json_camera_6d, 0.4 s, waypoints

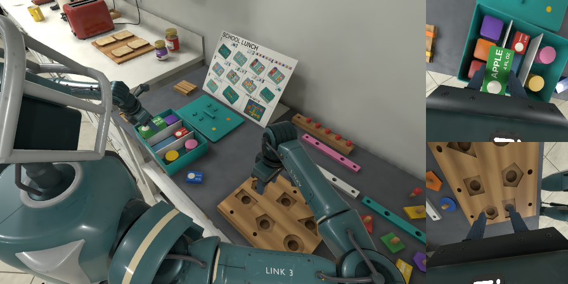R 159 126 690, 2 67 74, -74 52 -44, 49. L -241 -66 913, 29 42 86, 70 51 -49, 47. Base. Camera 730, -3 -67 -74
{"right": {"position": [0.159, 0.126, 0.690], "rotation": [0.677, 0.537, -0.504, -0.736, 0.516, -0.439], "gripper": 0.049}, "left": {"position": [-0.241, -0.066, 0.913], "rotation": [0.648, -0.747, 0.149, 0.705, 0.514, -0.489], "gripper": 0.047}, "base": [0.000, 0.000, 0.000]}

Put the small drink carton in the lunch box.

{"right": {"position": [0.159, 0.126, 0.690], "rotation": [0.677, 0.537, -0.504, -0.736, 0.516, -0.439], "gripper": 0.049}, "left": {"position": [-0.209, -0.041, 0.889], "rotation": [0.716, -0.692, 0.093, 0.619, 0.567, -0.543], "gripper": 0.042}, "base": [0.000, 0.000, 0.000]}
